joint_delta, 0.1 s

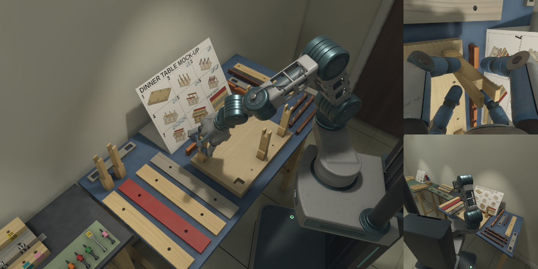R joints 78 -118 22 102 33 38 87, 521 0 967, 42 -20 -89, 25 -91 32, 46, tips 0 -32 157, 33 0 157, 0 33 157, -32 0 157. Torso joints 585. Base. Camera 342 727 1881, 16 -63 -76, -97 -24 0

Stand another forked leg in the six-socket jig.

R477513459479535554460501t500500500i500500500m500500500r500500500 B500500500
